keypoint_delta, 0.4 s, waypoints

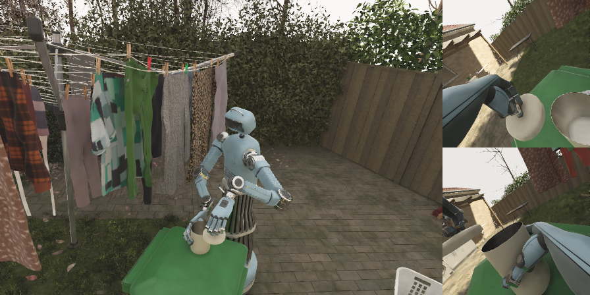R -25 980 1050, 57 34 -75, -79 -1 -61, 98, tips 16 32 128, 25 146 128, 7 147 128, -11 147 122, -27 145 107. L 40 848 965, 0 100 0, 46 0 89, 11, tips 16 -75 126, 25 -102 127, 7 -104 127, -11 -96 122, -28 -99 106. Camera 1942, 3 40 92, 100 -8 0

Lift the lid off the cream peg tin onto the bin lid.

R500501500486498488516500512t501509501i499486503m499494501r501497501l500500499 L519552475496500489508500507t502488495i498511497m500507498r500500500l500500500
